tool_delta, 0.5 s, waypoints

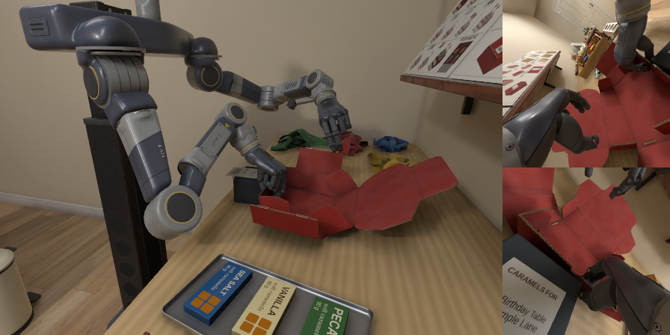R 52 333 679, -3 99 -14, 95 -2 -30, 0, tips 16 37 124, 25 50 124, 6 48 125, -11 42 56, -22 42 51. L 236 211 753, 30 90 -32, 25 25 93, 53, tips 15 -13 124, 23 -80 125, 7 -81 125, -10 -40 66, -22 -39 60. Base. Camera 378, 0 34 94, 100 1 0

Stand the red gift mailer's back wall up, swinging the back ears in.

R499498501502500499500t503532483i495487493m498484490r500500500l501499501 L500500500500500500499t499500500i500500500m500500500r500500500l500500500 B500500500
